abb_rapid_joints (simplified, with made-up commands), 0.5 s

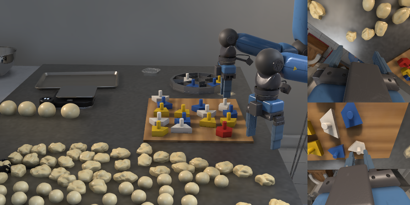R joints 18 -9 117 0 -108 3, 357 -308 82, -1 0 -100, -36 -93 0, 30. L joints -4 27 79 0 -105 4, 591 178 122, 0 0 -100, 0 -100 0, 94. Torso joints 721. Base. Camera 1429 1078 644, -45 -83 -33, -88 47 0
T_ROB_R: MoveAbsJ [18.1,-9.1,117.3,-0.3,-108.5,3.1], v10, fine, tool0;
T_ROB_R: g_MoveTo 29.6;
T_ROB_L: MoveAbsJ [-4.2,26.7,78.5,0.0,-105.2,4.2], v10, fine, tool0;
T_ROB_L: g_MoveTo 94.0;
Set_torso [721.1];
Set_base [0.0,0.0,0.0];

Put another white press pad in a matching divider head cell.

T_ROB_R: MoveAbsJ [18.2,-9.6,112.5,0.2,-103.0,3.1], v60, fine, tool0;
T_ROB_R: g_MoveTo 6.6;
Set_base [0.1,0.1,0.0];
